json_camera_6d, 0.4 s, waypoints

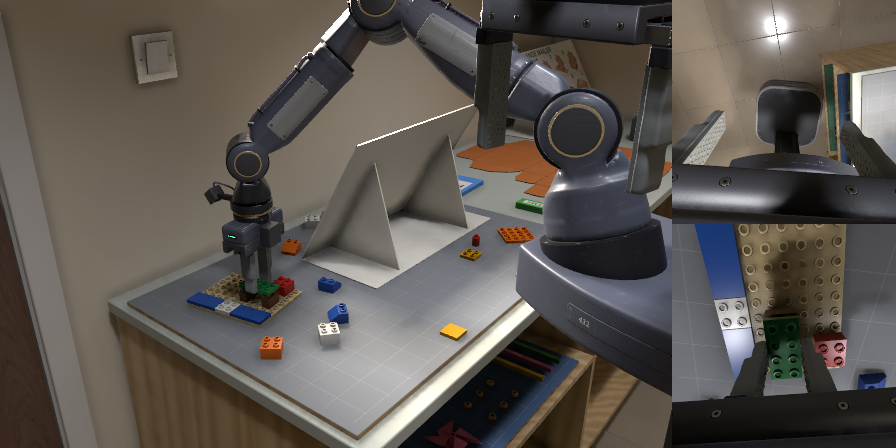R -135 99 1103, 3 92 39, 50 -35 79, 31. L 147 -49 418, 3 92 39, -56 -31 77, 110. Base. Camera 577, -3 -92 -39
{"right": {"position": [-0.135, 0.099, 1.103], "rotation": [-0.863, -0.172, 0.475, 0.504, -0.351, 0.789], "gripper": 0.031}, "left": {"position": [0.147, -0.049, 0.418], "rotation": [-0.830, 0.240, -0.503, -0.556, -0.313, 0.770], "gripper": 0.110}, "base": [0.000, 0.000, 0.000]}

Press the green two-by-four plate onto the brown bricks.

{"right": {"position": [-0.136, 0.103, 1.106], "rotation": [-0.864, -0.173, 0.473, 0.503, -0.351, 0.790], "gripper": 0.000}, "left": {"position": [0.147, -0.049, 0.418], "rotation": [-0.831, 0.239, -0.503, -0.556, -0.312, 0.770], "gripper": 0.110}, "base": [0.000, 0.000, 0.000]}
